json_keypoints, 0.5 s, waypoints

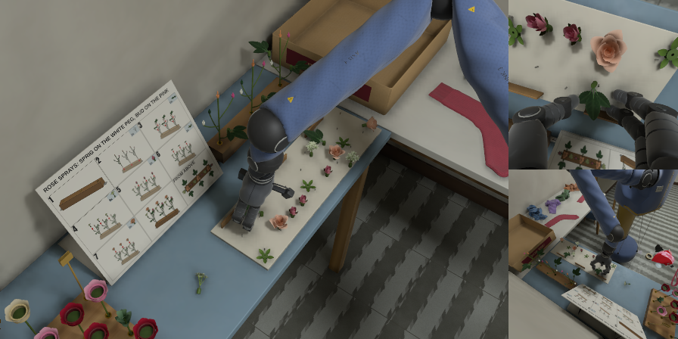R 462 -799 40, 4 -21 -98, 71 69 -12, 52, tips 0 -36 177, 15 43 178, -15 35 178. Base. Camera 730 -60 1183, -22 -58 -78, -94 35 0
{"arm": {"points": [457.3, -773.3, 157.7, 436.7, -823.4, 44.7, 487.7, -773.6, 36.1], "thumb": [0.0, -35.6, 176.8], "index": [15.2, 43.0, 177.9], "middle": [-15.2, 34.5, 178.2]}, "base": [0.0, 0.0, 0.000]}

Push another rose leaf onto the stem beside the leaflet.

{"arm": {"points": [457.0, -773.0, 155.7, 436.7, -823.3, 43.2, 485.8, -775.6, 34.2], "thumb": [0.0, -36.8, 176.8], "index": [15.2, 32.8, 178.0], "middle": [-15.2, 35.8, 178.2]}}
